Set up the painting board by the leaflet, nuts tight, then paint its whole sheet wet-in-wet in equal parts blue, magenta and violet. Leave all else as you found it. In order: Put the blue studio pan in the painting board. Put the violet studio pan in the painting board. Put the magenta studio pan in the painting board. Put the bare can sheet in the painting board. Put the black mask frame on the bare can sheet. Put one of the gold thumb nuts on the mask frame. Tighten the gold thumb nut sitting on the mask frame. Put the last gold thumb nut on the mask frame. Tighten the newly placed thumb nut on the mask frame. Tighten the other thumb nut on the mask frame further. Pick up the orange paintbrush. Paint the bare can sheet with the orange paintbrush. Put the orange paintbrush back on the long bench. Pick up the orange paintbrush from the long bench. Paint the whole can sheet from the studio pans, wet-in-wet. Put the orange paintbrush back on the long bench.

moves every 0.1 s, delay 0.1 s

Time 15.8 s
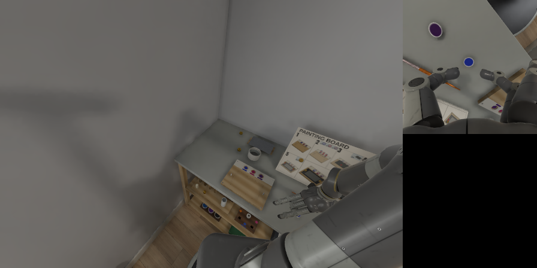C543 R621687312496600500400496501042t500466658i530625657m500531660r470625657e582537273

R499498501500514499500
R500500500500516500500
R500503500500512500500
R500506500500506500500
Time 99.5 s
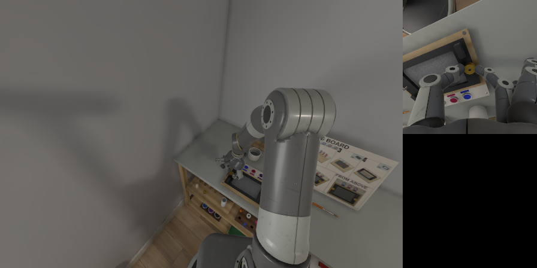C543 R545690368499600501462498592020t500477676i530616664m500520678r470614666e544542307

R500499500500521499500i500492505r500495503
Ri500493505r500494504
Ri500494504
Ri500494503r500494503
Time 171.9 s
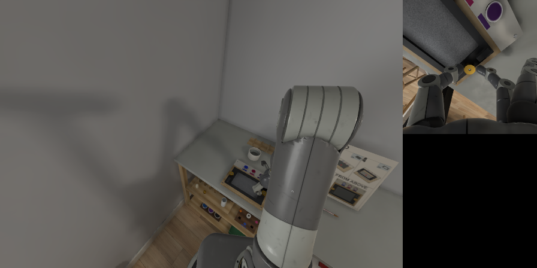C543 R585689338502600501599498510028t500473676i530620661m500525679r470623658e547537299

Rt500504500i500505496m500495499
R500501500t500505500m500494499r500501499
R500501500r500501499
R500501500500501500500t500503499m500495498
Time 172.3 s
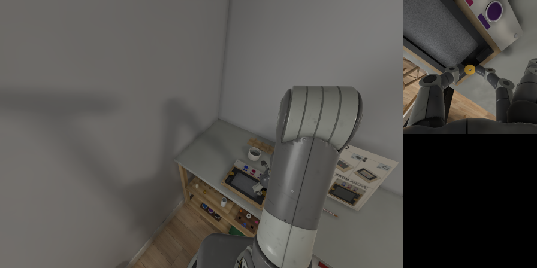C543 R585690338502600501600498510023t500476676i530624657m500522678r470624657e547537299

R500500500500504500500t500510496i500497502m500482493r500495504
R500500500500522500500t500518492i500493506m500471487r500493506
R500500500500541500500t500520491i500493506m500467485r500493506
R500500499500549500500t500521491i500492506r500492506
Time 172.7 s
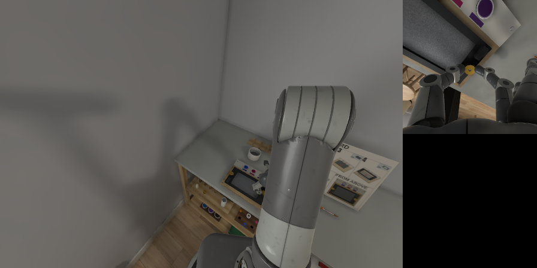C543 R585690338502600500597498477018t500479674i530619662m500520677r470619662e543538301

R498501497499548500500t500518493i500492506m500468485r500492506
R498501496499530500500i500492506r500492506
R497501496i500492505r500492505
R497501497500502501500i500492505m500467484r500492505
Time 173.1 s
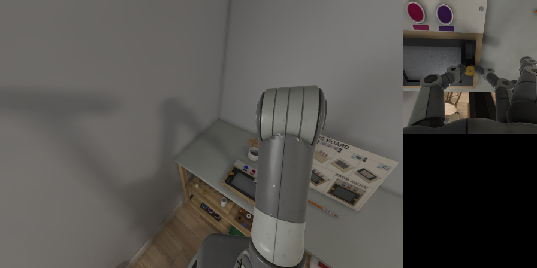C543 R585690338502600499578498437018t500479674i530610669m500520678r470609669e539539304

Ri500493504r500493504
Ri500492504r500493504
Rt500513495i500495503m500475489r500496502
Rt500504498i500501499m500491497r500501499
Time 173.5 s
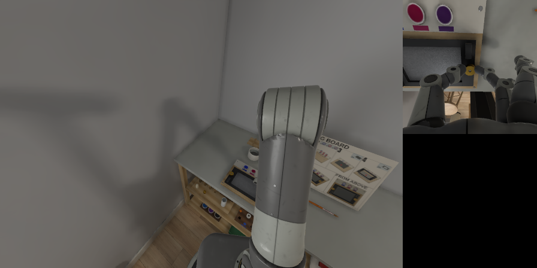C543 R585689338502600500577498437018t500479674i530601673m500520678r470602673e539539304

R496501497499500500500t500499500i500505497m500501500r500504498
Rt500498500m500502500
R498501498499498500500t500498500
R499501499500489500500
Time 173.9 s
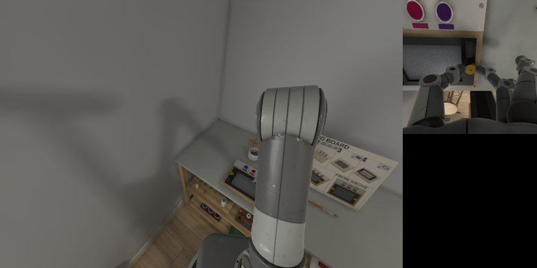C543 R585690338502600499578498437023t500478674i530605671m500524678r470605672e539539304

R500500500500479500500
R501499500500475500500
R500500500500475500500t500501500
R500500500500475500500
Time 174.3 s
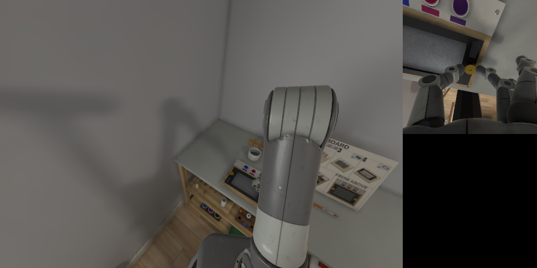C543 R585690338502600500593498464025t500476674i530605671m500524678r470605671e541538302

R500499500500475500500m500498499
R500500500500475500500
R500500500500477500500t500502500m500499500
R500500500500486500500
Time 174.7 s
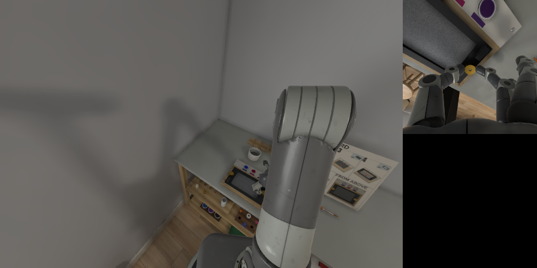C543 R585690338502600500600498502023t500477675i530605671m500523677r470605672e545537300

hold
Rt500502499
hold
Rt500501500i500519486m500495499r500519486
R501500500t500509498i500514491m500483494r500514490
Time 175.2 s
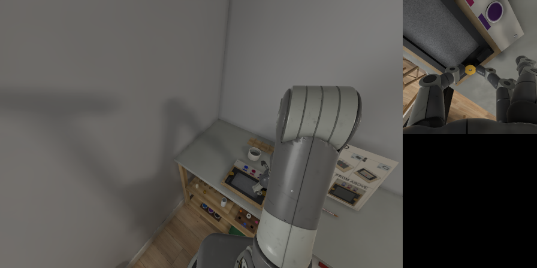C543 R584690338502600501599498510023t500477674i530606671m500523678r470606671e546537299

Rt500516494i500504498m500472488r500504497
R500500500500501500500t500520492i500492506m500469486r500495504
R500500500500504500500t500520492i500492506r500492506
R500500500500522500500t500520492i500492505r500492505
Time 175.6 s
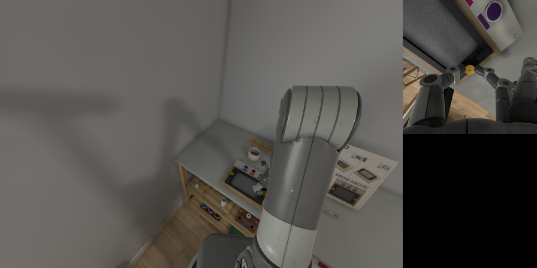C543 R585690338502600501600498509019t500478675i530615665m500520677r470615665e546537299

R500500500500541500500i500492505m500470486r500495504
R500501500500549500500i500492505r500494504
R500501500500547500500i500493504r500493504
R499501500500530500500i500494503r500497502
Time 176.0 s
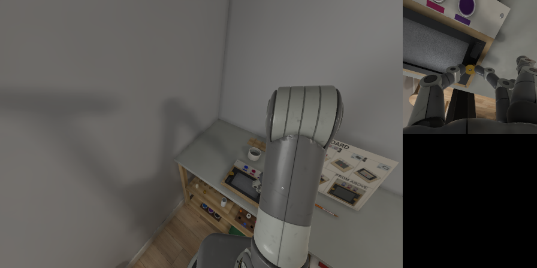C543 R585690338502600499591498459019t500478675i530605671m500520677r470608670e542538302

Rr500498501
Ri500496502m500469486r500498501
R497502497499500500500i500496502r500499501
Rr500498501
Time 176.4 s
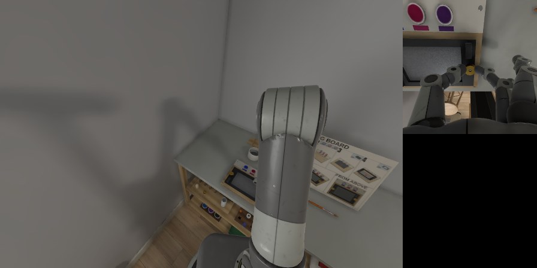C543 R585689338502600500577498436017t500480674i530599675m500520677r470602673e539539304

Rr500499500
R497502497500503500500t500517493i500498500r500502498
R497502497499521500500r500500499
R497502497499541501500i500499500r500497501
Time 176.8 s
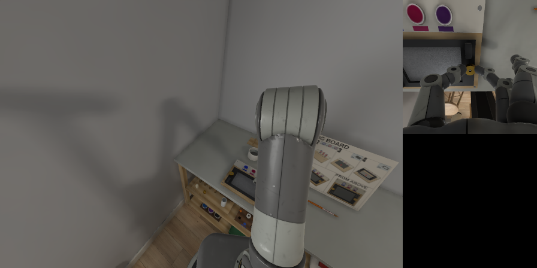C543 R585689338502600500576498435017t500481674i530596676m500520677r470602674e538539304

R496503497499550501500r500494503
R495503497499548500500t500514495m500472487r500494503
R496505499500530500500t500510496i500502499m500480492r500497501
Rt500506498i500504499r500501499
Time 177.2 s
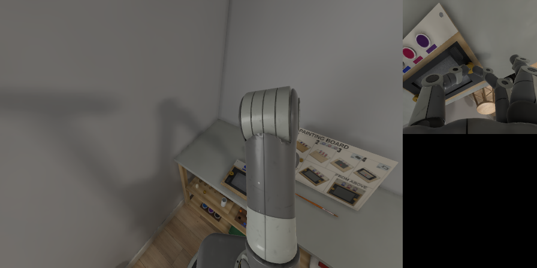C543 R585688338501600498519498402006t500486672i530595676m500515675r470598675e531542308

hold
Rt500507497i500503499m500480491r500503499
Rr500502499
Rt500503499i500507496m500486495r500507496
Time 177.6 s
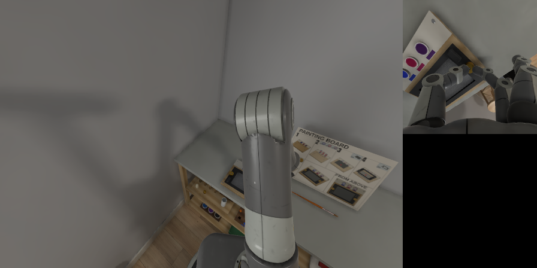C543 R585688337501600498510498401006t500486672i530599675m500516675r470599674e530543308

Rt500494502i500515491m500499500r500516490
R496507502499499501500t500488504i500521485m500508503r500520487
R496507502499495501500t500486504i500519486m500510503r500519487
R496507501500477501500t500484505m500511504
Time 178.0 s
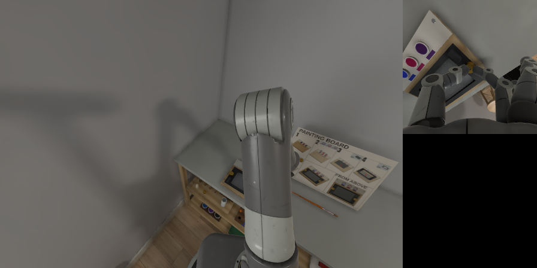C543 R585688338501600498511498401008t500486672i530616664m500517675r470616664e530543309

R497507500500458500500t500484505m500511504r500506495
R499505500500450500500t500493502m500512505
R500504500500449501500t500500501m500508503
R500499500500449501500t500503499m500499500
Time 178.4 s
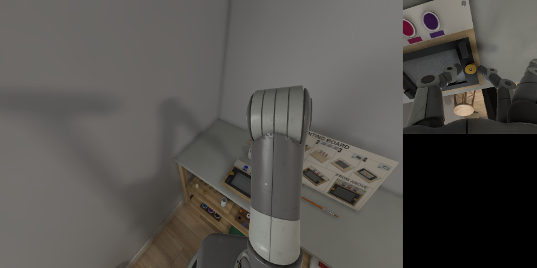C543 R585690337502600498573497432036t500470677i530625657m500529679r470624658e538540304

R500499499501449500500m500496499
R500499500501450500500
R500499500500454500500m500497499
R500500500500472500500
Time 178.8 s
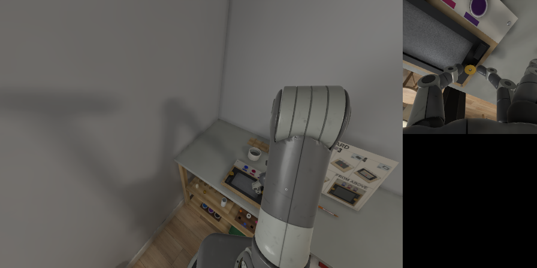C543 R585690338503600500600498493030t500473676i530625657m500526679r470623658e544538301

R500500500500491500500
hold
hold
R500501500t500504500m500496500
Rt500505500m500495500
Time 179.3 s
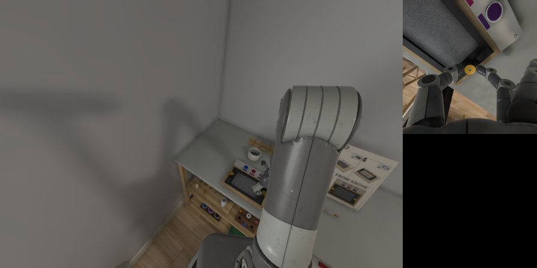C543 R585690338503600501599497510029t500473676i530625657m500525678r470623658e546537299

R500501500500501501500m500495500
R500500500500505501500t500500501m500499500
R500500500500522500500t500507497i500498501m500487495r500499500
R499501500500540500500t500516494i500495505m500475490r500496503
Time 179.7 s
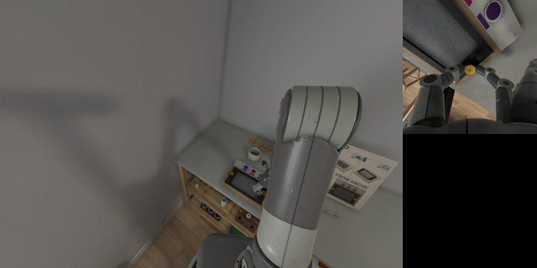C543 R585690338502600501600498506024t500475676i530625657m500523679r470623658e546537299

R499501500500549500500t500522490i500493506m500467484r500493506
R499500499499547500500t500519492i500492506r500493505
R499500500500529500500t500520492i500492506m500467485r500494504
R499500500500511500500i500492506r500495504
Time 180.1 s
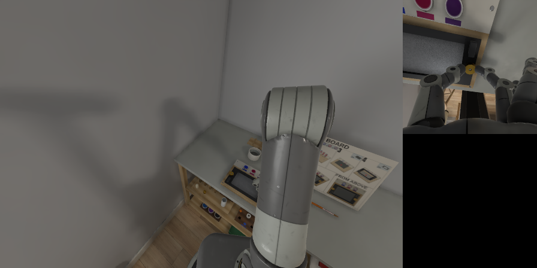C543 R585690338502600499583498444020t500478675i530618663m500521678r470615666e540539303

Ri500492505r500492505
Ri500492505m500467484
R498500498499503500500i500492505r500495503
R498500498499521500500t500519492i500492505r500496502
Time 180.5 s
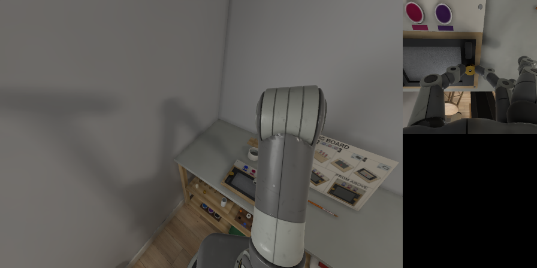C543 R585690338502600499577498436019t500479675i530607670m500521678r470606671e539539304

R497501498500541500500i500492504r500496502
R496501497500550500500
R495501497499548501500r500496502
R497501499499530500500i500496501r500496502
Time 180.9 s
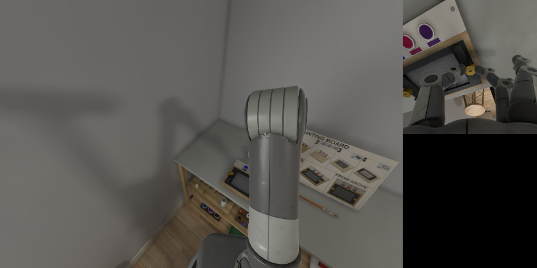C543 R585690338501600498527498404019t500479675i530598675m500521678r470601674e531543309

R498501500500511500500
hold
R496502500r500498501
Rt500514495m500474489
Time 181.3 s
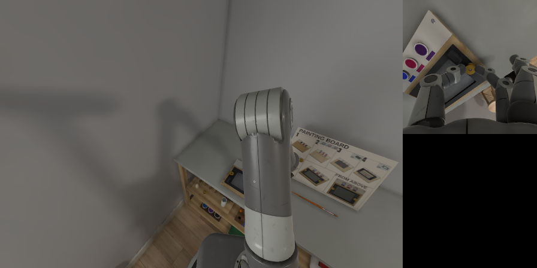C543 R585689338501600498510498400019t500479675i530594676m500521678r470598675e530543309

Rt500505498m500491497r500499500
Rt500499500m500501500r500501500
Rt500498500m500502500
R497501499t500496500m500502500
R499497499t500496500m500502499
